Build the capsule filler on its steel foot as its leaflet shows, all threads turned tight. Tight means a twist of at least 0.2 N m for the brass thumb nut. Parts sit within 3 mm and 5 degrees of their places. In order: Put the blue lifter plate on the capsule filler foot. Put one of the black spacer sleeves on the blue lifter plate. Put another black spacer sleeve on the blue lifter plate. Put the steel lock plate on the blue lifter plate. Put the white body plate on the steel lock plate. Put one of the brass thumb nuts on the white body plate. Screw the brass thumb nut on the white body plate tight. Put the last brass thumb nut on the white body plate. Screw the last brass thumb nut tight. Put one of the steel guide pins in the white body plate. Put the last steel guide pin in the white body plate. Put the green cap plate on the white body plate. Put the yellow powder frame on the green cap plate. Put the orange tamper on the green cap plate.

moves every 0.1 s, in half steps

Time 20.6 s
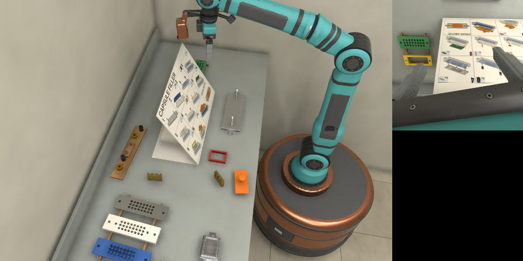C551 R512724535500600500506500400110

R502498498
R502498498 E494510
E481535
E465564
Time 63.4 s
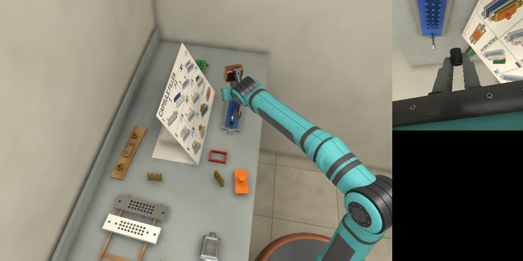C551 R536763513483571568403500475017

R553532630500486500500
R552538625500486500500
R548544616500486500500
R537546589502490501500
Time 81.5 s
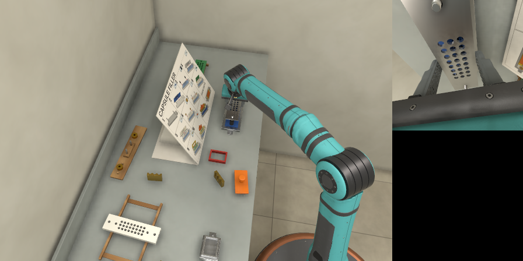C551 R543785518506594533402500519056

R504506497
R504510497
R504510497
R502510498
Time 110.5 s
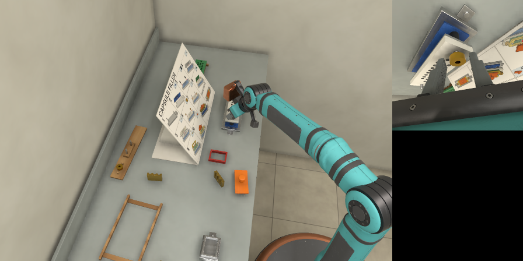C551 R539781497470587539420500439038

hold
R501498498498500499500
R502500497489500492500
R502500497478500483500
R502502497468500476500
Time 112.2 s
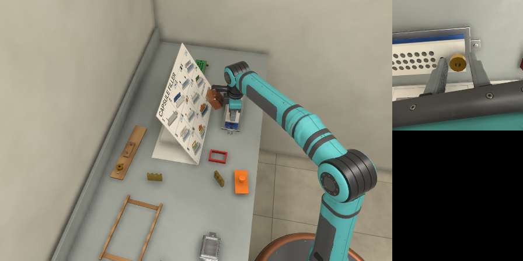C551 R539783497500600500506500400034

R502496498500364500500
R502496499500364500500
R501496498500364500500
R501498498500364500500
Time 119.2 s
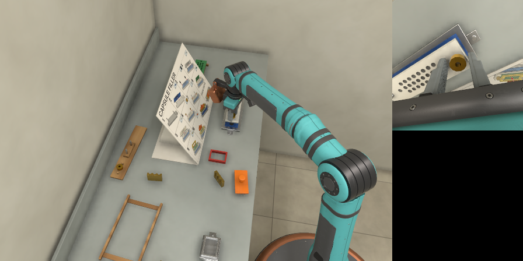C551 R539783497501600500459500409034

R502498499500356500500
R502498499500356500500
R502496498498356500500
R502496498498356500500
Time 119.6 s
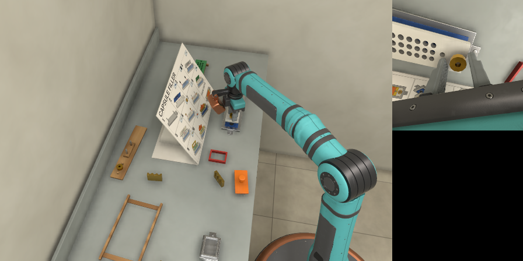C551 R539783497500600500540500408034

R503496499500356500500
R503498499500356500500
R503498497500356500500
R503498498500356500500
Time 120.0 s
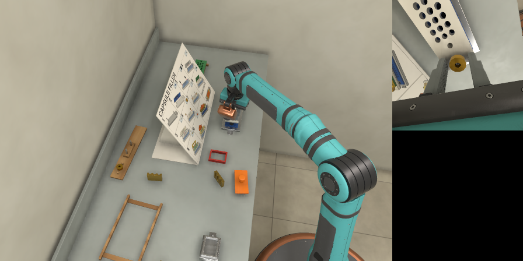C551 R539783497500600500591500458034

R501496497500358500479
R501496498500396500500
R502496498500446500500
R502496498500520500500
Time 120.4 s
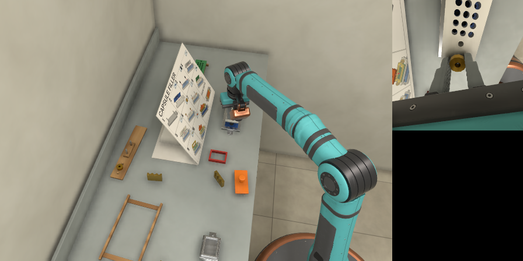C551 R539783497500600500598500520023

R502496498500580500500
R502498498500620500500
R502498498500636500500
R502498498500642500500
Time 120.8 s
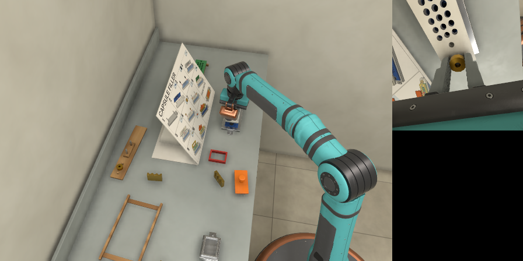C551 R539783497500600500590500457023

R502498499500644500500
R502498499500644500500
R501498499500644500500
R501498498499642502500
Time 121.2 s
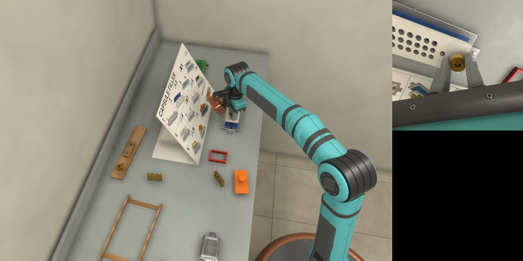C551 R539783496500600500529500404023

R501498498499642502500
R502498498500644502500
R502498500500644500500
R502498500500644500500
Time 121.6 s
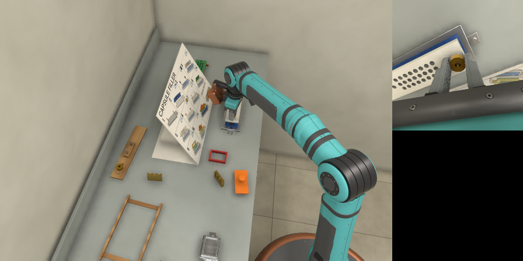C551 R539783496500600500450500413023

R502498499500644500500
R502498499501644502500
R501498501501644501500
R502498501500644500500
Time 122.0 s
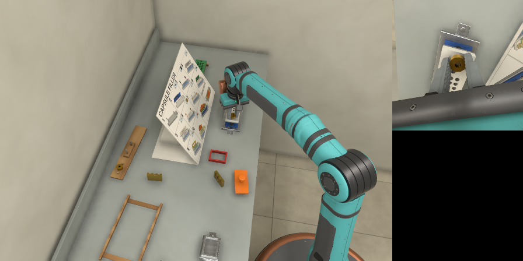C551 R539783496500600500402500478023

R502498501500644500500
R502498500502642500500
R502498500502642500500
R502498499502644499500
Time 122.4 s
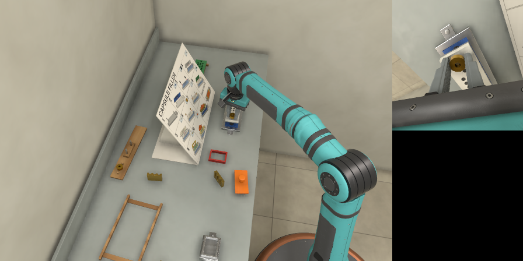C551 R539783496500600500417500556023

R503498501500644500500
R503498500500644500500
R503498500500644500500
R504498500500644500500
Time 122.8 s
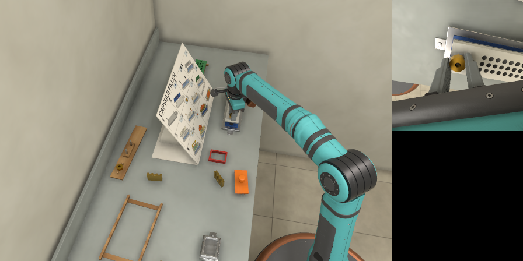C551 R539783496500600500486500599023

R504498499500644500500
R504498500500644500500
R504498499500640500500
R504498499500606500500
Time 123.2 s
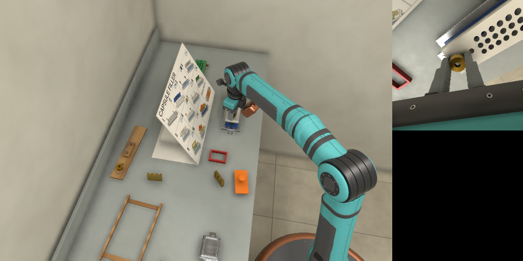C551 R539783497500600500562500578023

R503498498500562500500
hold
hold
hold
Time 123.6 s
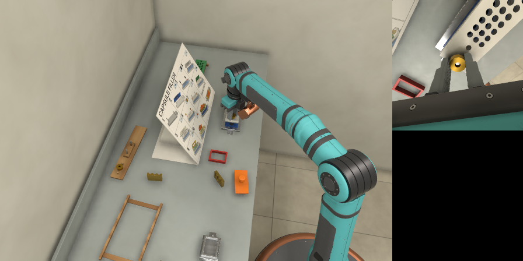C551 R539783497500600500575500566023

hold
R504498498500452500511
R504498498500406500500
R501496499500370500500
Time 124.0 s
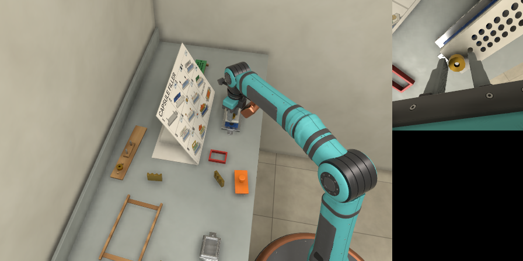C551 R540783497500600500552500585034

R502496499500360500500
R501496497500356500500
R501498498500356500500
R502498498502356500500
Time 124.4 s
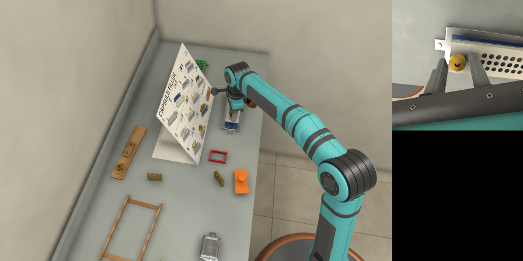C551 R539783497500600500473500596034

R502498498502356500500
R503496499502356501500
R501496498500354500500
R501496499500354500500
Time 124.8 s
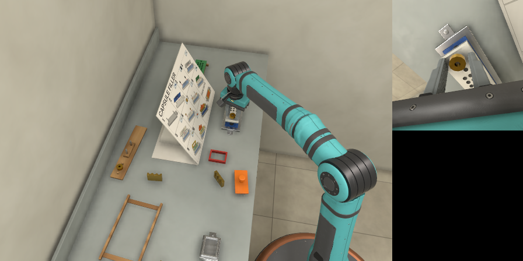C551 R539783497500600500411500545034

R502498499500356500500
R504498499500356500500
R502498498500356500500
R502496498500356500500
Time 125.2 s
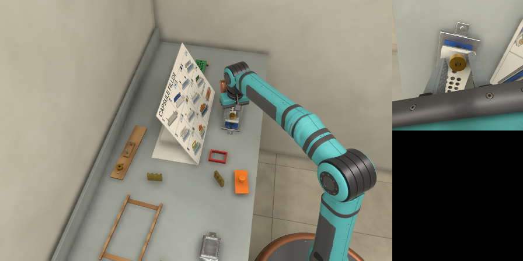C551 R539783497501600500407500464034

R502496499499356502500
R503496499501356503500
R501498498502356501500
R502498499500356500500
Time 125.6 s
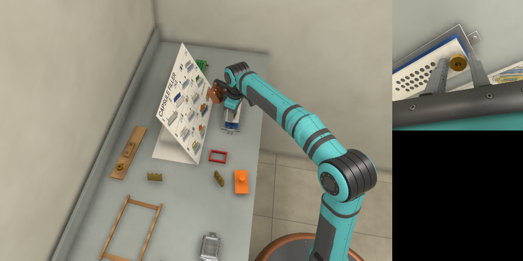C551 R539783497500600500463500407034

R501498497500356500500
R503496497500354500500
R502496498500354500500
R502496498500356500500
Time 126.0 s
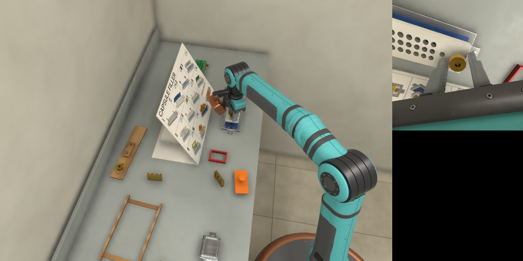C551 R539783496500600500544500410034

R503498499500356500500
R503498499500356500500
R503498497500356500500
R502496499500356500500
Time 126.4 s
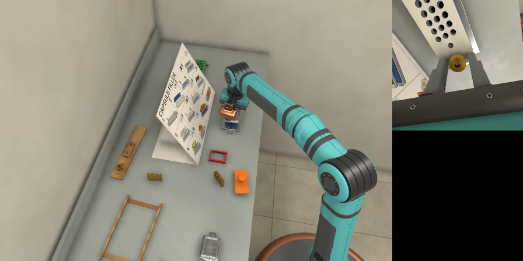C551 R539783497500600500596500472034

R501496497500364500479
R502496498500406500500
R502498498500460498500
R502498498500532498500
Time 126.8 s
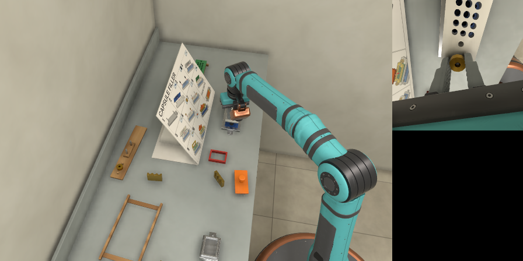C551 R539783497500600500598500520023

R502498498500588500500
R502498498500624500500
R502498498500640500500
R502498498500642500500
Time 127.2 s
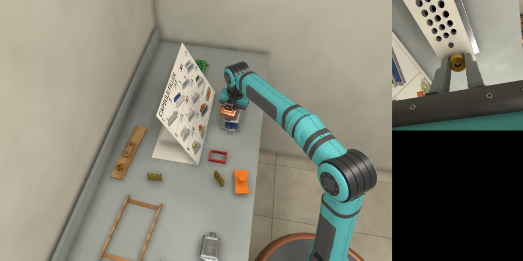C551 R539783497500600500589500454023

R502498499500644500500
R502498499500644500500
R501498499500644500500
R501498498500644500500
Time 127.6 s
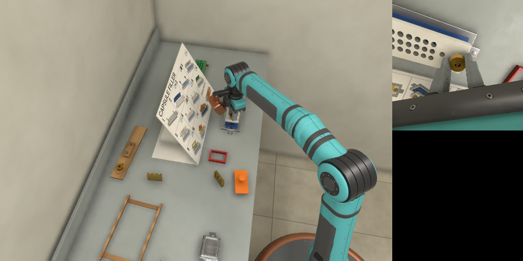C551 R539783496500600500526500404023

R503498499500644500500
R502498498500644500500
R502498500500642500500
R502498500500642500500
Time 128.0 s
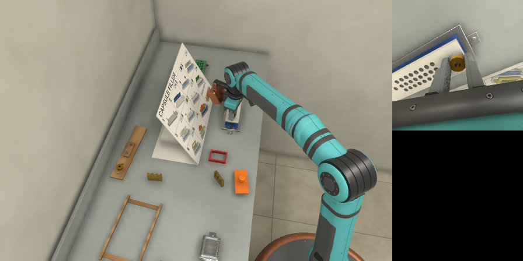C551 R539783496500600500447500415023

R502498499500644500500
R502498499500644500500
R503498500500644500500
R502498501500644500500
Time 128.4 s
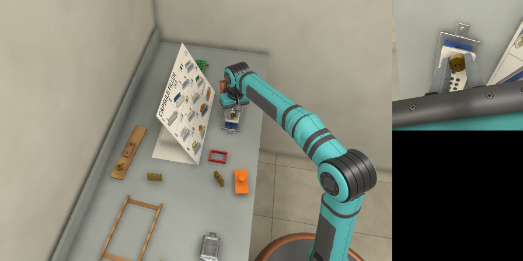C551 R539783496500600500402500481023

R502498501500644500500
R502498500502644500500
R502498500502644500500
R502498499502642499500
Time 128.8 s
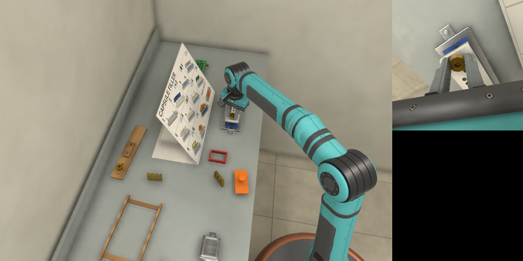C551 R539783496500600500420500560023

R503498501500642500500
R503498500500644500500
R503498500500644500500
R503498499500644500500
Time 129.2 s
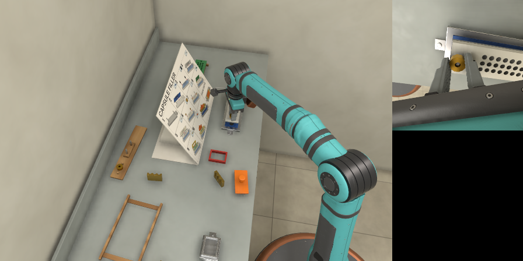C551 R539783496500600500489500599023

R504498499500644500500
R504498500500644500500
R504498499500636500500
R504498498500598500500
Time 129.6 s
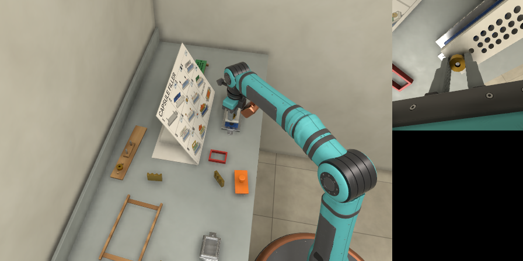C551 R539783496500600500564500577023

hold
hold
hold
hold
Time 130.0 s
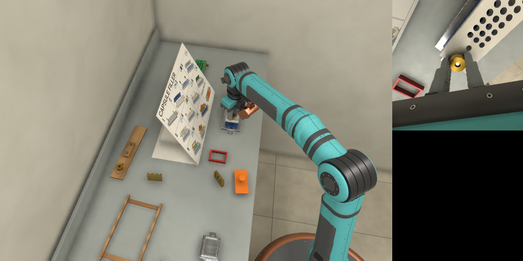C551 R539783497500600500575500567023

hold
R503498500500454500511
R503498500500408500500
R504498499500370500500
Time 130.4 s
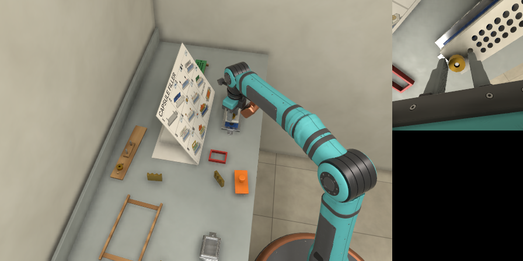C551 R539784497500600500560500580034

R502498496500358500500
R501496497500356500500
R501496498500356500500
R502498498500356500500
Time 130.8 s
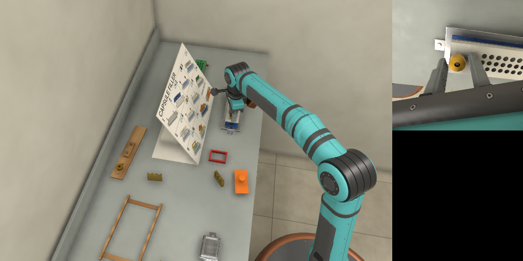C551 R539784497500600500472500596034

R502498498502356500500
R503498499502356501500
R501496498502356501500
R501496499500356500500
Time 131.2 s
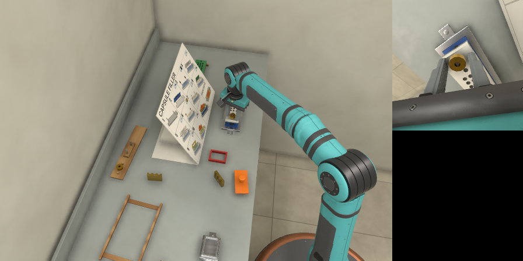C551 R539784497500600500410500545034

R502496499500356500500
R502498499500356500500
R502498498500356500500
R502498498500356500500
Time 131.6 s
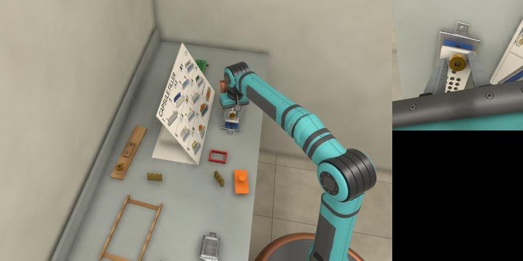C551 R539784497500600500407500464034

R503496497500356500500
R503496499500356500500
R501496498502356501500
R502498499500356503500
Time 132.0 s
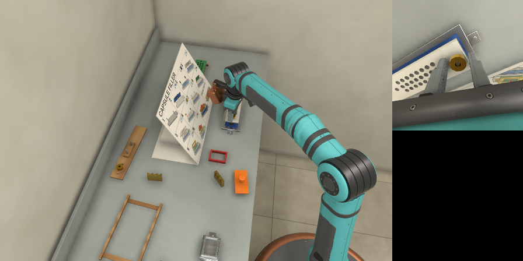C551 R539784497500600500463501407034

R504498498498356501500
R504498499500356500500
R502498498500356500500
R500496498500356500500
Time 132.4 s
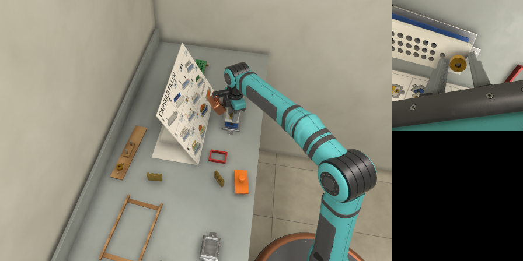C551 R539784497500600500534500406034

R501496498500356500500
R501496498500356500500
R503498497500356500500
R503498498500356500500
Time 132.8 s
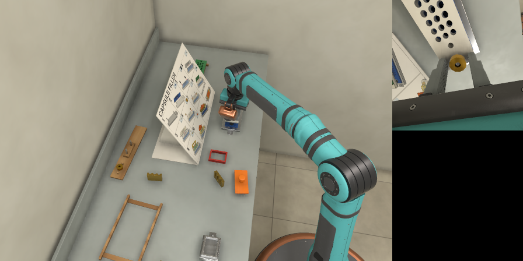C551 R539784497500600500592500462034

R502498499500364500479
R502496500500406500500
R502496498500460500500
R502496498500532500500
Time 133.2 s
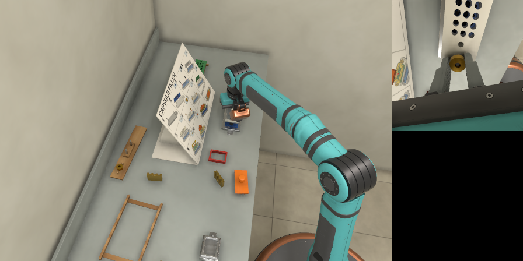C551 R539784497500600500598500520023

R502496498500590500500
R502496498500626500500
R502498498500640500500
R502498498500642500500
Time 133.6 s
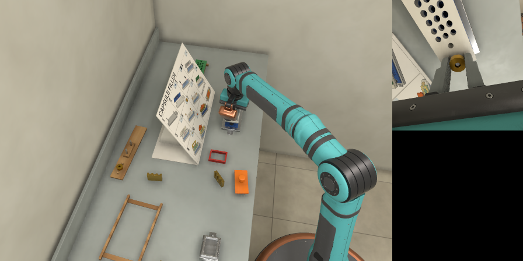C551 R539784497500600500593500462023

R502498499500642500500
R502498499500642500500
R501498499500644500500
R501498498500644500500
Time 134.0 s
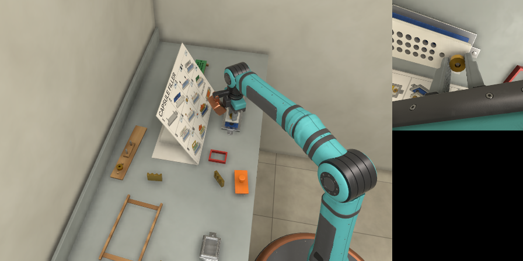C551 R539784496500600500526500403023

R503498499500644500500
R502498498500644500500
R502498500500644500500
R502498499500644500500
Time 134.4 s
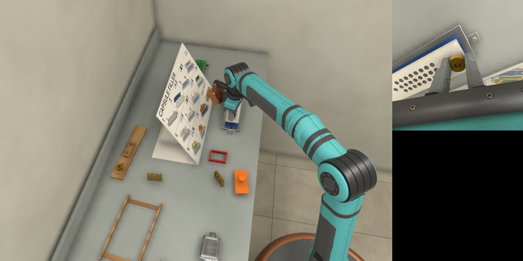C551 R539784496500600500446500416023

R502498499500642500500
R502498499500642500500
R503498500500644500500
R502498501500644500500
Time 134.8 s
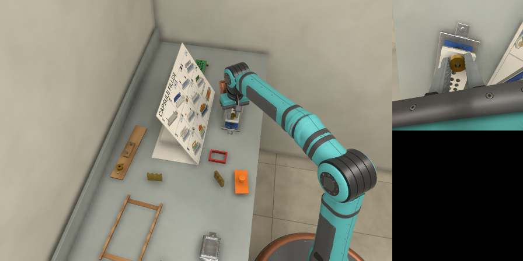C551 R539784496500600500402500482023

R502498501500644500500
R502498500500644500500
R502498500502644500500
R502498499502644499500
